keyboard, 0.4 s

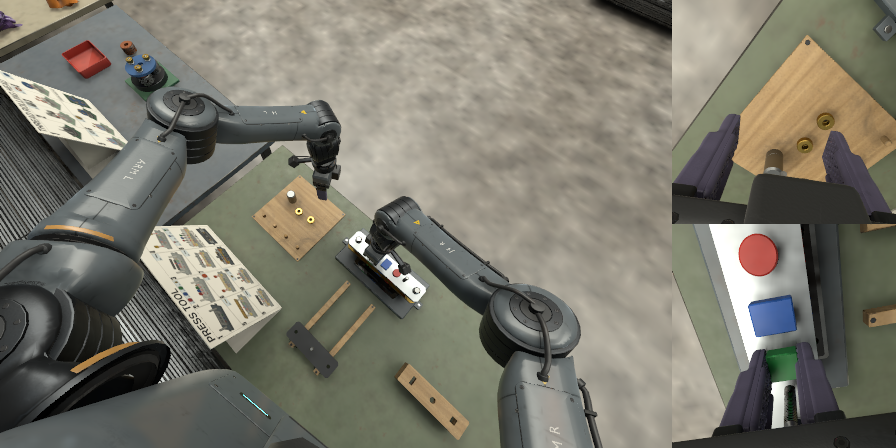R 126 813 212, 1 100 0, -69 1 -72, 23. L -33 777 436, 0 100 0, -24 0 -97, 72. Base. Camera 939, 0 93 36, 100 0 0

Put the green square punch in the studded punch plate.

R> z15
